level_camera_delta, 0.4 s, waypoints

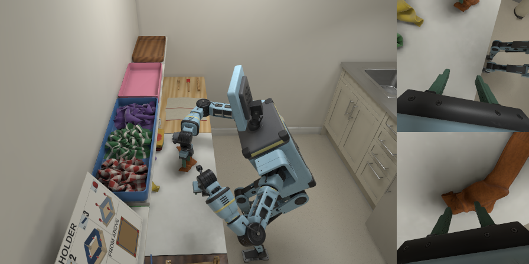R -55 1301 1329, 1 100 -1, 38 0 92, 52. L 42 1157 971, -5 91 42, 99 0 13, 60. Base. Camera 1348, 1 62 78, 100 -2 0

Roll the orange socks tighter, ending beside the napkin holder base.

R502528500499499500500 B500500500
